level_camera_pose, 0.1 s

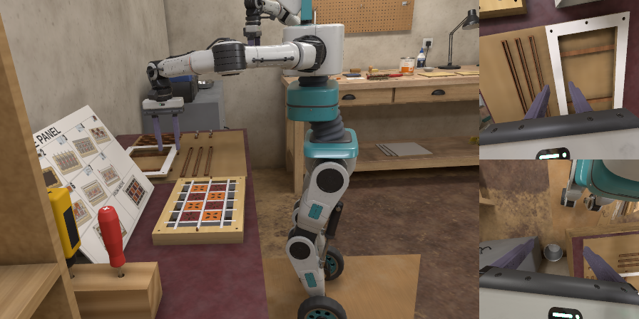R 62 169 1686, 0 100 0, -23 0 -97, 128. L -264 381 1182, 1 100 0, -100 1 -2, 48. Base. Camera 450, -2 35 94, 100 5 0
R515542671500600500477500403128 L434595546501600500400501498048 B500500500

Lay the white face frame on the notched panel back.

R516542671 L434597546500600500400500499048
